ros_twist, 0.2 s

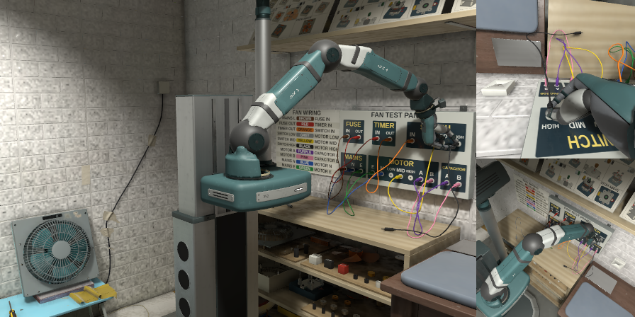R 351 670 304, 54 75 -39, -40 -17 -90, 0, tips 16 37 124, 16 58 126, 6 45 63. Base. Camera 963 -830 457, -75 65 -14, 66 75 -1

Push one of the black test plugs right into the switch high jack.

twist: {linear: {x: -0.002, y: -0.004, z: 0.000}, angular: {x: 0.00, y: 0.00, z: 0.00}}
gripper: {position: 0.000}
thumb: {thumb_x: 0.000, thumb_y: 0.000, thumb_z: 0.000}
index: {index_x: 0.000, index_y: 0.000, index_z: 0.000}
middle: {middle_x: 0.000, middle_y: 0.000, middle_z: 0.000}
cmd_vel: {linear: {x: 0.000, y: 0.000}, angular: {z: 0.00}}
